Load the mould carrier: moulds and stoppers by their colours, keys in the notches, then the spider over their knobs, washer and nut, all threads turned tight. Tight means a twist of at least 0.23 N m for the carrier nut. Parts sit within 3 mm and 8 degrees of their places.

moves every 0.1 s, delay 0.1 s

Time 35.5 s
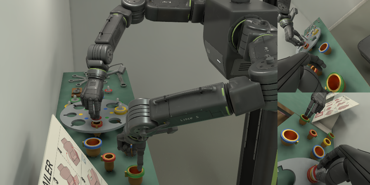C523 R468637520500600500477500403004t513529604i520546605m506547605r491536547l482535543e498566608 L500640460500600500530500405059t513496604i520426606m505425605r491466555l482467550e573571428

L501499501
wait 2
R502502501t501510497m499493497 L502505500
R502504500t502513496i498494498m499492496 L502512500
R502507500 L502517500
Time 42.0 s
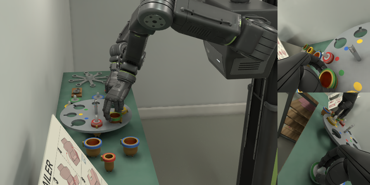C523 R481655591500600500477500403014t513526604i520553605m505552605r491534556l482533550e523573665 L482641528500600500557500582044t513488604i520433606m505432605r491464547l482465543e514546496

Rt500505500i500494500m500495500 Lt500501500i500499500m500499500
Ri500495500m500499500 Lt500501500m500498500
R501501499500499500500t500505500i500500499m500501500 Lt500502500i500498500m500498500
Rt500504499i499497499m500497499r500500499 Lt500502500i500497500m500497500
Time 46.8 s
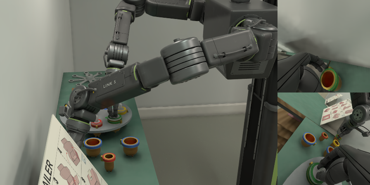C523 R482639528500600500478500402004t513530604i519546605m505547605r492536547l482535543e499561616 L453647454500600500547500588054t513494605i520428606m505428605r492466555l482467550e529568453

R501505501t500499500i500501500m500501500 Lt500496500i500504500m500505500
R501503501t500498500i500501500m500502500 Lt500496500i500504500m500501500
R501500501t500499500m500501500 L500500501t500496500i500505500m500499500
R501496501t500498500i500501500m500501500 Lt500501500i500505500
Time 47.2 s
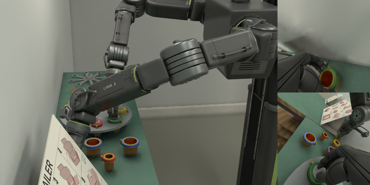C523 R482640528500600500478500403006t513529604i520547605m505548605r492536547l482535543e498562616 L453648454500600500547500588046t513490605i520432606m505432606r492466555l482467550e528569454

R501490501t500495500i500505500m501504500 Lt500497500i499501500m500503500
R501480502t500492500i500509500m500509500r500500503l500500501e502487503 Lt501490499i499503499m500506499r500500499l500500499
R500472504500501500500t500497500i500505500m500503500r500499503l501498503 Lt502483498i499505499m500508498r500500497l501500498
R495471511500503500500t500495500i500506500m500505500r500497504l500498504 Li500507499m500507498
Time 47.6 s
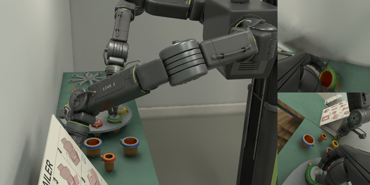C523 R482637528500600500478500402015t513525604i520552605m506553605r492535548l482535543e499560617 L452649454500600500547500588045t512490605i520433606m505433605r492466555l482467550e528569454

R489474521500504500500t500498500r500499505l500499502 L501498501t501484498i499509499m500509498l501500498
R480483534500507500500l500500501 L501493501500499500500r499500498l500500498
R473490544500509500500l500500501 L501486502i499509499r499500498l500500498
R469497550500511500500r500500502e510502536 L501473506500501500500r500500498l500500498
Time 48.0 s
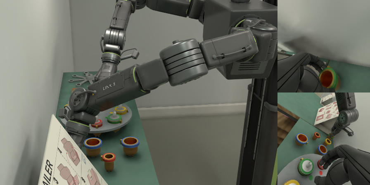C523 R478627534500600500473500404024t512521604i520558605m506557605r492534554l482533546e501555624 L453648454500600500547500589043t513489605i520433605m505433605r492466552l483467547e528569454

R468499553500511500500l500500501e511504535 L501463512500504500500
R468499554500511500500l501500501e512504533 L500460525500507500500r500500498l500500498
R467500554500511500500l501500501 L500465537500511500500
R467503554500512500500l500500501 L499476550500514500500
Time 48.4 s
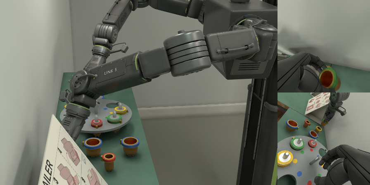C523 R465627555500600500459500409024t512521604i520558605m506558605r492534555l482533548e505556637 L452636459500600500551500586043t513489605i520433605m505434605r492466549l482467545e530563452

R467507554501512501500l500500502 L498487557500517500500r500499499l500499499e489490515
R468514552501511501500 L498494561500518500500e486493519
R469521551501511500500 L498497562500518500500e484496522
R470528549500510500500 L499499563500518500500e484499523
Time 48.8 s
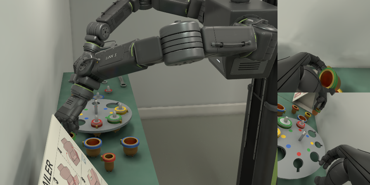C523 R453630574500600500446500416024t512521604i520558605m506558605r492534556l482533550e509560647 L451631480500600500568500573043t513489605i520433605m505434605r492466548l482466544e527559456

R471530547500510500500 L499499562500519500500t500484497m500507498r500499499l500499499e483500525
R472531544500510501500 L499499562500519500500e484502525
R475529540501509501500 L499499562501519500500e484502527
R481523531501507501500 L499499562501518500500e484502530
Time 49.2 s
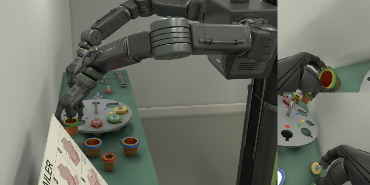C523 R442641591501600499436500423024t512521604i520558605m506558605r492534556l482533550e511568651 L451631502500600499583501556043t512489604i520433605m505433605r492465547l482465543e522558465

R487515521500505501500 L498499561501518500500e485502531
R494507511 L498499561501518500500e485503534
L499499561501519500500
L499499561500519500500
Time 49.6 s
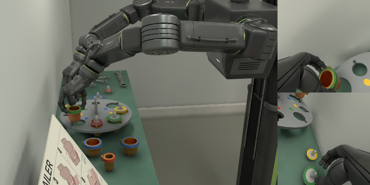C523 R437647598500600499432500427024t512521604i520558605m506558605r492534556l482533550e511573651 L450631522500600500592500538043t512489604i520433605m505433605r492465547l482465543e516558476

R501499499 L499498560500518500500
L499498557500517501500e491506536
L499499551501515501500e493506533
L500500537501511501500e495506525
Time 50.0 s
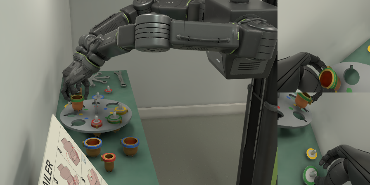C523 R437647599500600499432499427024t512521604i520558605m506558605r492534556l482533550e511573651 L449631546500600499599500514043t512489604i520433605m505433605r492465547l482465543e512561488

L501500524501508500500e497504517
L501500511e498505509
Le499503504
L501499500
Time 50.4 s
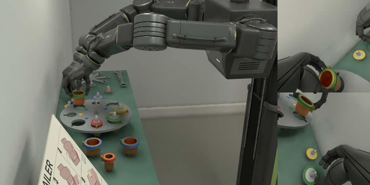C523 R437647598500600499432499427024t512521604i520558605m506558605r492534556l482533550e511573651 L448632555500600500600500505043t512489604i520433605m505433605r492465547l482465543e511562495

hold
hold
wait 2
R502498498 L501498498
R502498497 L502499497
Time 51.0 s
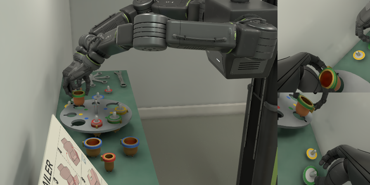C523 R437647598500600499432499427024t512521604i520558605m506558605r492534556l482533550e511573651 L448632555500600500600500505043t512489604i520433605m505433605r492465547l482465543e511562495

L502499497
hold
hold
hold
R503505500501500500500 L501500499t502485498i500507499m500507499r499499499
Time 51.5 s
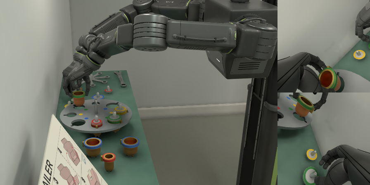C523 R437647598500600499432499427024t512521604i520558605m506558605r492534556l482533550e511573651 L449632555500600500600500505043t512489604i520433605m505433605r492465547l482465543e511562495

R504512500t500502500i500498500m500497500 L501503499t502486498
R503518499t500503500i500499500m500498500 L501510499t502487498i499506499m500506499
R502518499t501507499i500497500m500497499r500500498l500500498 L501516499t501488499
R502515499t500504500i500496500m500496500r499500500l500499500 L501520499
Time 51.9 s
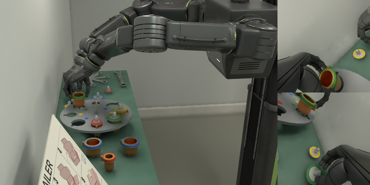C523 R438651598500600500432500427021t513523604i520557605m506556605r492534555l482533550e511575650 L448635554500600500600500505043t513489604i520433605m505433605r491464547l482465543e511563495

R502511499t500503500i500495500m500495500l500500501 L501520499t500489499
R502506499t500502500i500495500r500500501 L502517499m500505499
Rt500503500i500495500m500495500 L502512499t500491499i500504500m500504499
Rt500503500i500495500m500495500 L502507499t500497500i500501500m500501500
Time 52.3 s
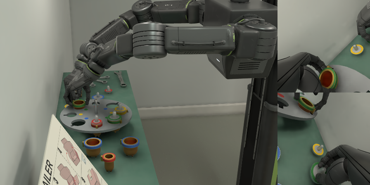C523 R438655598500600500432500427011t513527604i520551605m506551605r491534556l482533550e510578649 L448642554500600500600500505044t513489605i520433605m505433605r491464547l482465543e511568496

Rt500503500i500495500m500495500 Lt500501500i500499500m500499500
Rt500499500i500495500m499500500 Lt500501500i500499500m500499500
Ri500494500m500501500 Lt500502500i500498500m500498500
Rt500504499i499498499m500497499l500500499 Lt500502500i500498500m500497500
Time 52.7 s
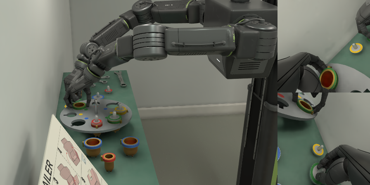C523 R438655598500600500432500427007t513528605i520547606m505548606r492534556l482533550e510578649 L448643554500600500600500505047t513491605i520432605m505432605r491464547l482465543e511569496

Rt500509498i499497498m500495498r500500498l500500498 Lt500503500i500497500m500497500
Rt501511497i498496497m500494498l501500498 Lt500502500i500499500m500497500
Rt501509497i499498497r500500497l501500498 L501498500t500503500i500498500m500496500
R501496500t501510497l501500498 L501494500i500498500r500500501l500500501
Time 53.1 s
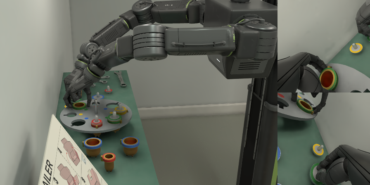C523 R438655598500600500432500427004t513529604i520544606m505547605r492534554l482533549e510578649 L448643554500600500600500505052t513493605i520429605m505429605r491464547l482465543e511569496

R501491499i499497498r500500498 L501488499t500501500r500502505l501502505e500491501
R502481494r500500498l500500498 L502484494r500501504l500501503
R504472488m499495497r500500498e499482500 L503483487500501500500t500498500i500501500m500502500r500502507l501501506
R508466475500499500500e495475495 L505488474500503500500t500496500i499503500
